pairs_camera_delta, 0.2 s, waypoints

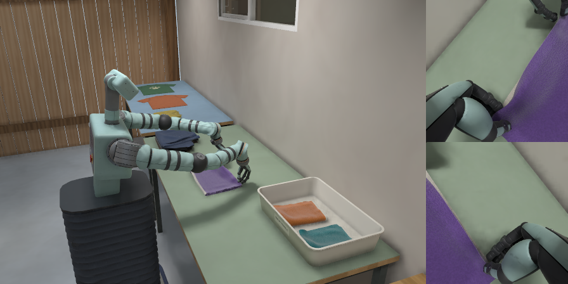R 146 204 1862, -33 92 23, 77 12 62, 5, tips 12 27 104, 18 43 105, 4 48 106. L 37 118 2041, -32 92 24, -93 -26 -26, 7, tips 13 -27 103, 19 -46 105, 3 -47 106. Base. Camera 939, -3 -92 -38

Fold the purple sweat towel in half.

R: position x=+0 y=+0 z=+0 grip=+49 thumb thumb_x=+1 thumb_y=-25 thumb_z=+1 index index_x=+0 index_y=+28 index_z=+0 middle middle_x=+0 middle_y=+23 middle_z=-1 | L: position x=+1 y=-2 z=-1 rotation rx=+0.0 ry=+0.1 rz=+0.0 grip=+50 thumb thumb_x=-1 thumb_y=+26 thumb_z=+0 index index_x=-1 index_y=-28 index_z=-1 middle middle_x=+0 middle_y=-26 middle_z=-1 | base forward=+0 left=+0 turn_left=+0.0
